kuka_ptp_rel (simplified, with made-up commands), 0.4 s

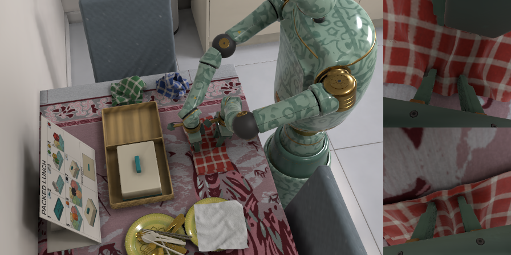R joints 79 -12 -124 40 -92 72 30, 483 28 15, -12 0 -99, 2 -100 0, 37. L joints 84 6 -127 96 73 -69 129, 392 23 16, 23 1 -97, 2 -100 0, 37. Torso joints 348. Base. Camera 697 1174 1629, -10 -61 -79, -98 19 -1

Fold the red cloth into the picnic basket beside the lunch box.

R: PTP_REL {A1 -0.01, A2 -0.22, A3 0.05, A4 -0.49, A5 0.09, A6 0.25, A7 -0.30}
R: GRIP(29.6)
L: PTP_REL {A1 0.03, A2 0.09, A3 0.13, A4 -0.22, A5 0.48, A6 0.32, A7 -0.84}
L: GRIP(29.5)
